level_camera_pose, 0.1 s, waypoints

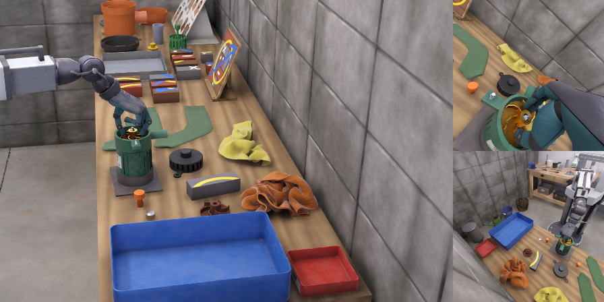R -266 819 1708, -3 100 1, 99 2 17, 40, tips 15 17 122, 23 72 123, 6 73 123, -8 30 71, -18 31 64. Base. Camera 990, 1 46 89, 100 -1 0
R433705677497600501599502517040t500500500i500500500m500500500r500500500l500500500 B500500500

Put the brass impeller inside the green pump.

R434705677497600501599502517043t500499500i500503500r500501502l500501505 B499500500
